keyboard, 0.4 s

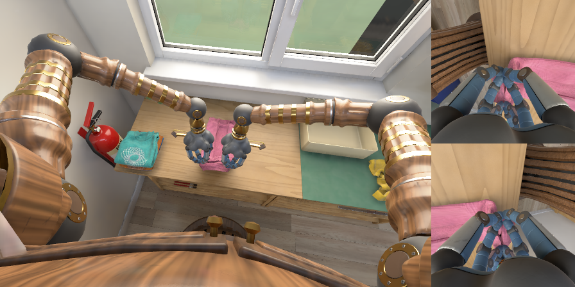R 71 846 341, -12 95 -30, -79 -27 -54, 2, tips 0 -9 179, 11 -2 180, -1 12 180, -15 0 179. L -70 846 364, 2 94 -33, -58 28 77, 0, tips 0 9 179, 11 2 179, -2 -11 179, -13 -3 177. Base. Camera 1775, 0 88 47, 100 0 0

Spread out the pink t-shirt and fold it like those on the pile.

R> d6 w36 k4 x2 L> d5 w36 k4 e1 j1 x1
